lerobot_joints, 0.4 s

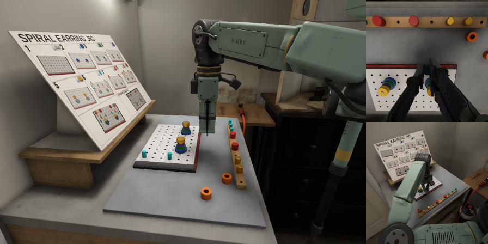R joints -70 107 72 119 66 97 127, 611 47 111, -1 0 -100, -1 100 0, 9. Torso joints 618. Base. Camera 601 588 345, 14 -91 -38, -99 -14 -1
{"j1.pos": -70.5, "j2.pos": 107.0, "j3.pos": 72.4, "j4.pos": 119.0, "j5.pos": 65.8, "j6.pos": 96.6, "j7.pos": 127.2, "grip.pos": 7, "t1.pos": 618.5, "forward.pos": 0.0, "left.pos": 0.0, "turn_left.pos": 0.0}

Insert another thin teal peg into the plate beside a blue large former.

{"j1.pos": -57.7, "j2.pos": 107.1, "j3.pos": 78.6, "j4.pos": 100.6, "j5.pos": 70.8, "j6.pos": 97.6, "j7.pos": 133.8, "grip.pos": 0, "t1.pos": 618.4, "forward.pos": -0.1, "left.pos": 0.2, "turn_left.pos": 0.0}
